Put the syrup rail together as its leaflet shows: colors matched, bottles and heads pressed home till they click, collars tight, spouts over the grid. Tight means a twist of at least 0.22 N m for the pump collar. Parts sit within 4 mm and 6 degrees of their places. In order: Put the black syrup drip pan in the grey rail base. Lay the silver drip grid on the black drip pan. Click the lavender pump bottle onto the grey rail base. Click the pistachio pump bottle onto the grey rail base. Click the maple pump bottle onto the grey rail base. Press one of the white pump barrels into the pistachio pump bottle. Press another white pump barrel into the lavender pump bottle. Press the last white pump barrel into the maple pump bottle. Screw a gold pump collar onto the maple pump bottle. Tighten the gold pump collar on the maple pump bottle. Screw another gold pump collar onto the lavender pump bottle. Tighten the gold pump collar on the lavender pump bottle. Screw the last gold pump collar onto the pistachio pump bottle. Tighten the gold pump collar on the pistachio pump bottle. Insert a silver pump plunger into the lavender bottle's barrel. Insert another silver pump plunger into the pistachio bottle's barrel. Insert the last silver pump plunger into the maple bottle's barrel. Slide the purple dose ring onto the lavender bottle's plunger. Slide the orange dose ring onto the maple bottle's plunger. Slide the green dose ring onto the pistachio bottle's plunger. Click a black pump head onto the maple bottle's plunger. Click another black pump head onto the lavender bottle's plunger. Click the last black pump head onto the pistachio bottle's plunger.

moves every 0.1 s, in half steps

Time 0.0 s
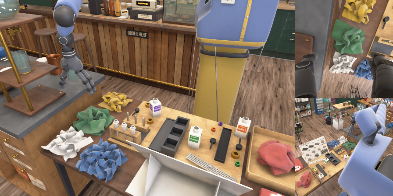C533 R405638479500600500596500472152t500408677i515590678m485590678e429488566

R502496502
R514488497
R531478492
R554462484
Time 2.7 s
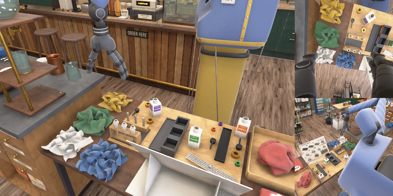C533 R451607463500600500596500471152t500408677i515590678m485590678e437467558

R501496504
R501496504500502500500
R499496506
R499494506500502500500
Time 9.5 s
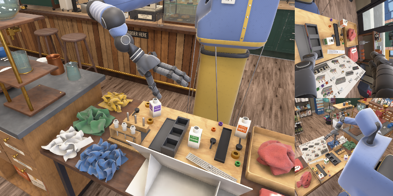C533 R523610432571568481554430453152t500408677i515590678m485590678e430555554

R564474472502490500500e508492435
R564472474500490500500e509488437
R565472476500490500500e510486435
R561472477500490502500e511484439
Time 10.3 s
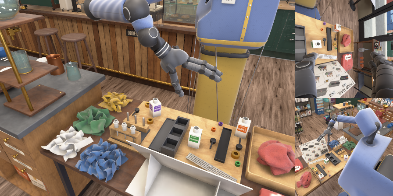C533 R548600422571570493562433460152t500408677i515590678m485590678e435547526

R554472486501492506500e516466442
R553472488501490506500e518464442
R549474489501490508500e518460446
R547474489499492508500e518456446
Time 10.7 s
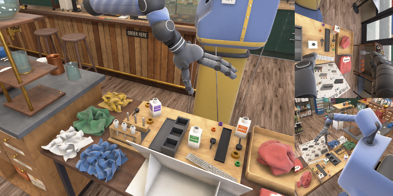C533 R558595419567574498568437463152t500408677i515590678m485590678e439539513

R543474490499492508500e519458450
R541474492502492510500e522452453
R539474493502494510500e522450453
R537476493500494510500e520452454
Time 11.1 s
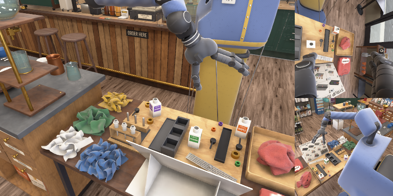C533 R566590417563578502574441467152t500408677i515590678m485590678e443529502

R534478496500494512500e523450457
R532478496500494512500e523446459
R528476497500494512500e526446463
R526480497500494512500e526448465
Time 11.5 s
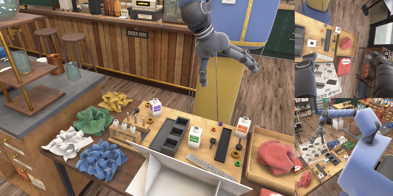C533 R571586416556583504580448470152t500408677i515590678m485590678e449518493

R524480498500496512500e525448469
R524478498500496512500e529448468
R522478498500496512500e531442470
R518480497500496512500e531446472
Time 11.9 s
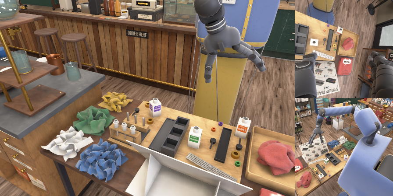C533 R575583415548587506585455472152t500408677i515590678m485590678e455506486

R516482497500496512500e528448477
R512482500499498514500e525448481
R512482500499498514500e529446480
R510482498498498513500e529450482
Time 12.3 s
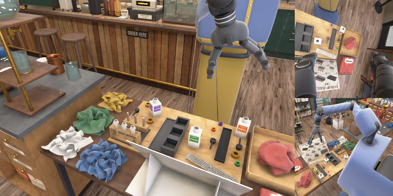C533 R577580415540592507589463474152t500408677i515590678m485590678e461495482

R508484499500498512500e530448484
R506484499498500513500e528448489
R506482499498500513500e528452489
R504482499498500513500e527454491
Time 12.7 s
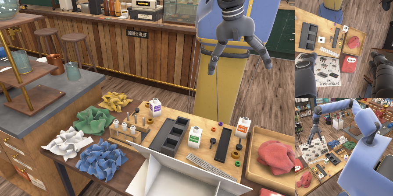C533 R577577414532595506592471475152t500408677i515590678m485590678e467484479

R502482498498500513500e529454491
R502484500498500513500e527456493
R500484498498500513500e527458493
R500486498498500513500e528460495
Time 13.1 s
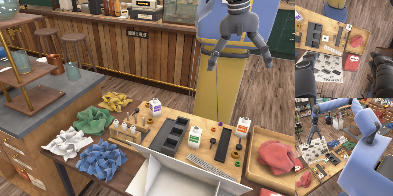C533 R577574413523597505594478475152t500408677i515590678m485590678e473474478

R500484498498500511500e526460497
R498484500498502511500e524464498
R498482500498502511500e524464498
R498484498498502511500e524468498
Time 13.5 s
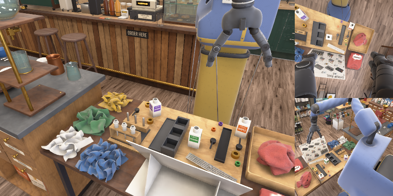C533 R575571413516599504595485474152t500408677i515590678m485590678e478465477

R498486498500500510500e524470498
R498486498499500508500e522470500
R498486498498502509500e518474501
R496486499498502509500e517474503
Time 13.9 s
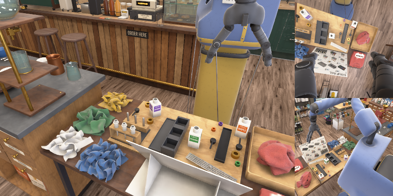C533 R574569412510599502596491473152t500408677i515590678m485590678e483458478

R496488501499502508500e518476501
R498488500499502506500e516478501
R500486500497500507500e514480501
R498488500497500507500e514484501
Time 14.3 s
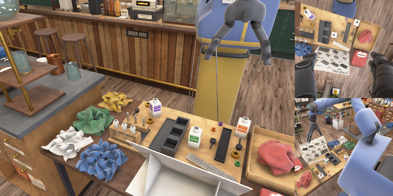C533 R573567411506600501596495473152t500408677i515590678m485590678e486453478

R498490500499502506500e513486502
R498490500499502506500e512486500
R498490500e510488500
R500492500499500504500e506490501
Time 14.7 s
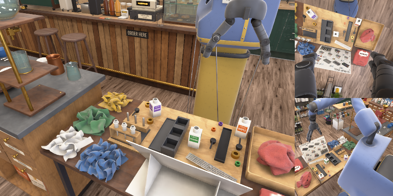C533 R571565411502600501596498472152t500408677i515590678m485590678e489449479

R500494500e506494501
R500494502
R500494502498502502500
hold
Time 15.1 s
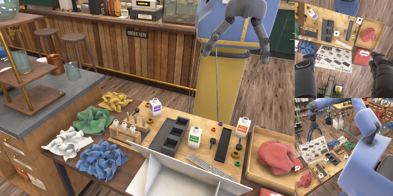C533 R571564411501600500596499471152t500408677i515590678m485590678e490448479

R502496502500500502500
hold
hold
hold
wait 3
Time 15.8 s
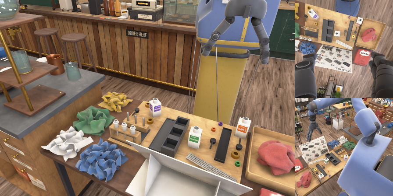C533 R571564411500600500596500472152t500408677i515590678m485590678e491447479

R505498503
hold
hold
R502498502
B494498495
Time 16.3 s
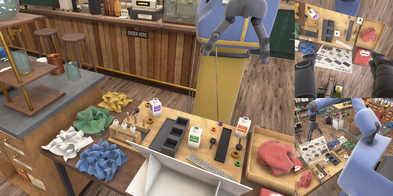C533 R571565411500600500596500472152t500408677i515590678m485590678e491447479

B482495484
B467491472
B456488462
B451487457
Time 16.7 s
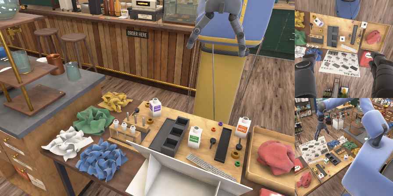C533 R557564433500600500593500463152t500408677i515590678m485590678e484447503

B453487459
B462489467
B476493479
hold
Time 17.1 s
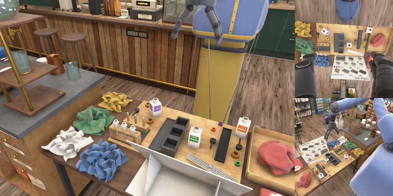C533 R546564453500600500590500456152t500408677i515590678m485590678e480448531

hold
hold
hold
hold
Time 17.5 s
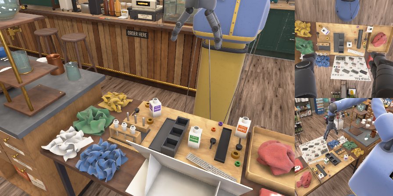C533 R546565451500600500590500456152t500408677i515590678m485590678e479447533

hold
hold
hold
hold
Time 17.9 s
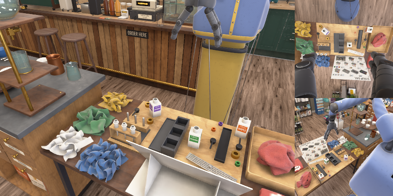C533 R546565452500600500590500456152t500408677i515590678m485590678e479447533

hold
hold
R503500506
R505510503e498518498
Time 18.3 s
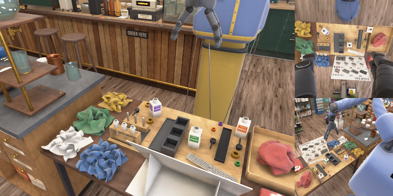C533 R546565452500600500590500456152t500408677i515590678m485590678e479447533

R504522501e498530498
R504534499e498540498
R502540500e498544498
R502550502e495552497
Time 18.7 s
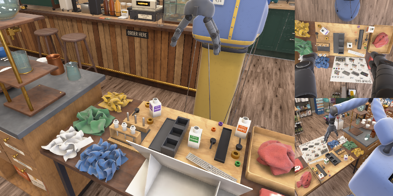C533 R546573452500600500590500456152t500408677i515590678m485590678e479454532

R504546501e495552497
R504542501e495550497
R504536501e498544500
R504540501e498546498
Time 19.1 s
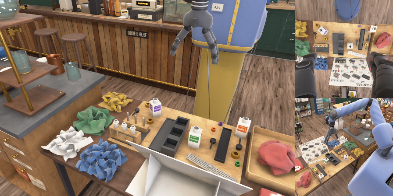C533 R546583452500600500590500456152t500408677i515590678m485590678e479464532

R504540501e498546498
R504538501e498546498
R502538502e498546500
R502542502e498548500
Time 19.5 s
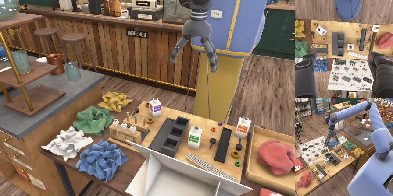C533 R546592452500600500590500456152t500408677i515590678m485590678e479473532

R502544502e498550498
R504540501e498548498
R504538501e498546498
R504540501e498546498
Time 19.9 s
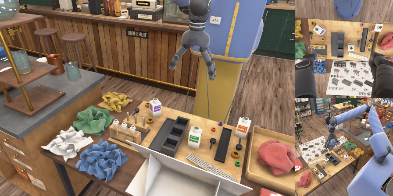C533 R546601452500600500590500456152t500408677i515590678m485590678e479482532

R502540502e498546498
R502538502e498546498
R502536502e498544500
R504538501e498546500
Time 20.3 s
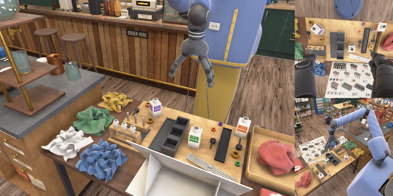C533 R546610452500600500590500456152t500408677i515590678m485590678e479491532

R504542501e498548498
R504540501e498548498
R502538502e498546500
R502530500e499542504
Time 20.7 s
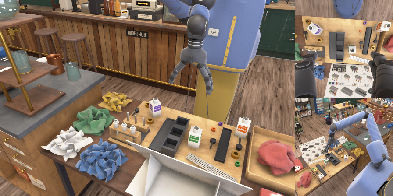C533 R546618452500600500590500456152t500408677i515590678m485590678e479500532

R502520502e500532502
R504510501
hold
hold
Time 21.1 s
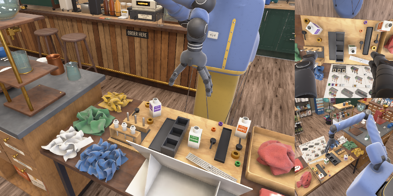C533 R546620452500600500590500456152t500408677i515590678m485590678e479503533

hold
hold
Rt500501500i500499500m500499500
R513506502t500509500i500491500m500491500
R525516502t500512500i500488500m500488500
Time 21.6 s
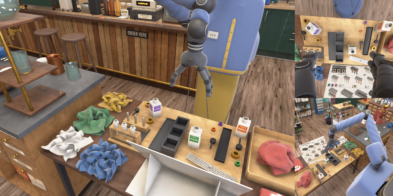C533 R548622452500600500590500456148t500414677i515584679m485584679e479504532

R531522502t500511500i500489500m500489500
R531522502t500509499i500490499m500490499
R531522502t500507500i500489500m500489500
R529522503t500506500i500489500m500489500
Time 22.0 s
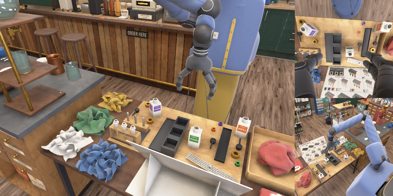C533 R554627452500600500590500456122t500426677i515570678m485570678e481506528

R529522503t500506500i500488500m500488500
R531520502t500507500i500489500m500489500
R531520502t500507500i500489500m500489500e512512479
R531522502t500508500i500488500m500488500e513510481
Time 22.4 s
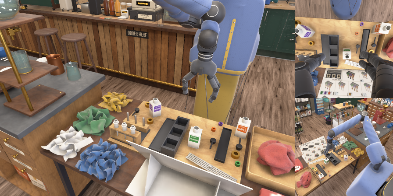C533 R559632453500600500590500456101t500434677i515557678m485557678e484509523

R529522503t500509500i500488500m500488500
R531522504t500509500i500488500m500488500
R531522502t500509500i500488500m500488500
R529520503t500509500i500488500m500488500
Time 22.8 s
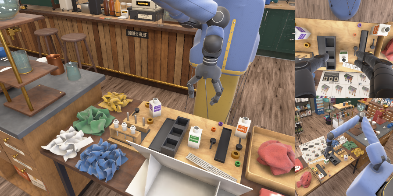C533 R565637453500600500590500456075t500445677i515542678m485542678e487511519

R529520503t500509500i500488500m500488500
R531522502t500511500i500488500m500488500
R531522502t500512500i500487500m500487500
R529520503t500512500i500487500m500487500
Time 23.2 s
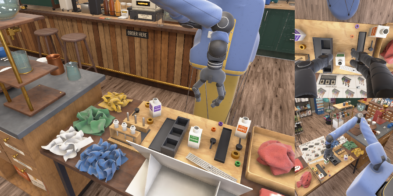C533 R571641453500600500590500456047t500458677i515527678m485528678e490514514

R529520503t500513500i500494500m500494500
R529522503500498500500t500513500i500495500m500495500
R529522503t500513500
R529522501t500503499i500496499m500496499e517512481
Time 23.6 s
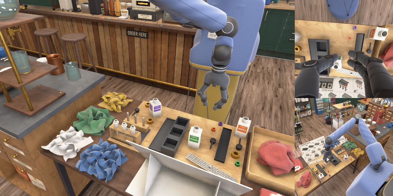C533 R576646454500600500590500456025t500473677i515521678m485521678e493517510

R531522502t500512496i500489497m500489497
R531522502t500503499i500498499m500498499
R529520503t500512497i500493498m500493498
R529522503t500499502i500505502m500505502
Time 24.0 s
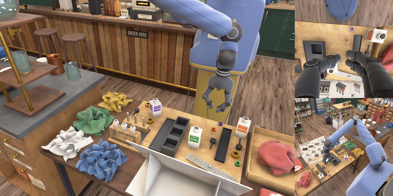C533 R582651454500600501590500456011t500482674i515515677m485515677e497520505

R531522502i500504501m500504501
R531522502t500496502
R529522503
R529522503i500501500m500501500
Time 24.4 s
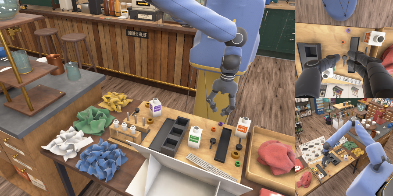C533 R588657454500600501590500456019t500478676i515519678m485519678e501524501

R527522503498500500500
R527522503
R527526503e519516480
R525528502
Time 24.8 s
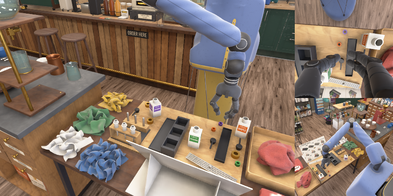C533 R593662455500600500590500456019t500478676i515520678m485520678e505527497

R523526502
R521528502
R519530503
R514532501
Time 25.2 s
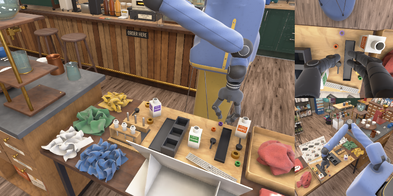C533 R597669455500600500590500456019t500478676i515520678m485520678e508532493

R511532502
R508532501
R504534501e506526489
R502532502e504522491
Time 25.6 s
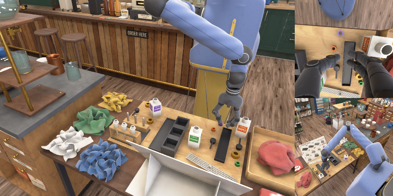C533 R598676455500600500590500456019t500478676i515520678m485520678e510537490

R502526502e501520494
R502520502
R502510502
hold
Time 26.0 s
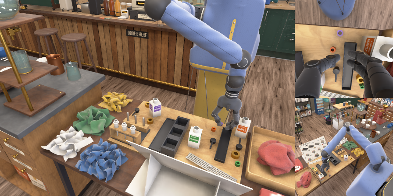C533 R598680455500600500590500456019t500478676i515520678m485520678e510540489

hold
hold
R502498500
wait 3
R496506489
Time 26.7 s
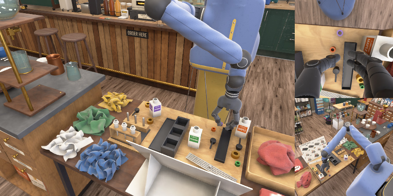C533 R598680455500600500590500456019t500478676i515520678m485520678e510540489

R489516476
R486522466
R486524466500498500500
R489526474
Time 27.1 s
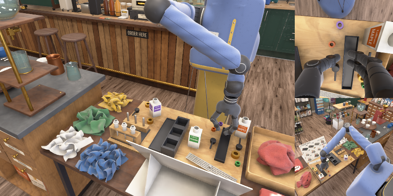C533 R595684449500600500590500457019t500478676i515520678m485520678e510543488

R495530483e506522491
R498530490
R502526498t500504500i500496500m500496500
R502518502t500505500
